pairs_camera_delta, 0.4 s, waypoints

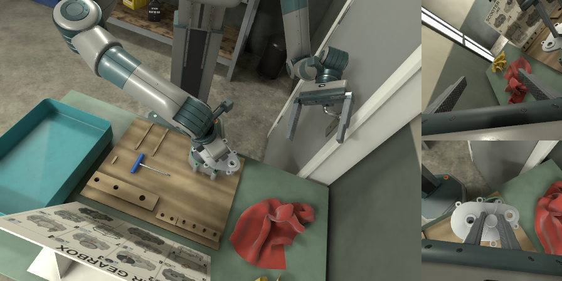R 30 35 775, 26 32 91, 53 74 -41, 32. L 282 -10 686, -34 90 -28, -68 -3 73, 128. Base. Camera 757, 18 -58 -79

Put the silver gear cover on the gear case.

R: position x=+6 y=-13 z=+9 rotation rx=+3.8 ry=-12.1 rz=-16.4 grip=-31 | L: position x=+0 y=+0 z=+0 rotation rx=+0.0 ry=+0.1 rz=+0.0 | base forward=+0 left=+0 turn_left=+0.0
